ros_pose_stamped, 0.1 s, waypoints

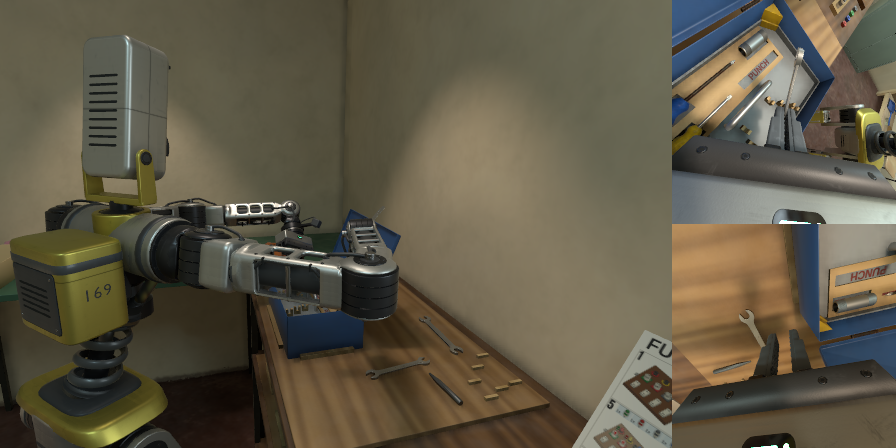R 376 -381 138, 15 1 -99, 65 75 11, 16. L 455 -137 166, -47 -49 -73, -88 26 39, 3. Base. Camera -409 -738 549, 85 48 -22, 49 -87 2
right_pose: {position: {x: 0.3759, y: -0.3805, z: 0.1383}, orientation: {x: 0.350, y: 0.934, z: 0.031, w: 0.070}}
right_gripper: {position: 0.0164}
left_pose: {position: {x: 0.4554, y: -0.1374, z: 0.1664}, orientation: {x: 0.609, y: -0.704, z: 0.036, w: 0.364}}
left_gripper: {position: 0.0028}
base: {forward: 0.0000, left: 0.0000, turn_left: 0.000}

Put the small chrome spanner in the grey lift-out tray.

right_pose: {position: {x: 0.3653, y: -0.4394, z: 0.0935}, orientation: {x: 0.322, y: 0.947, z: 0.008, w: 0.019}}
right_gripper: {position: 0.0158}
left_pose: {position: {x: 0.4598, y: -0.1371, z: 0.1517}, orientation: {x: 0.567, y: -0.770, z: 0.049, w: 0.288}}
left_gripper: {position: 0.0000}
